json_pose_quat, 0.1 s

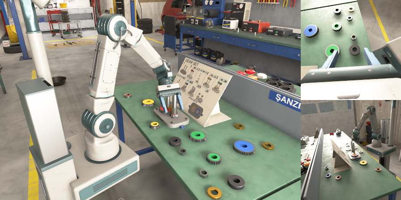R 390 -111 154, -24 -66 -71, -94 33 1, 73. Base. Camera -276 -767 644, 56 70 -43, 77 -63 -2
{"arm": {"position": [0.390, -0.111, 0.154], "rotation": [0.312, 0.536, -0.754, 0.218], "gripper": 0.073}, "base": [0.000, 0.000, 0.000]}

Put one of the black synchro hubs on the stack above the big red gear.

{"arm": {"position": [0.370, -0.138, 0.109]}}
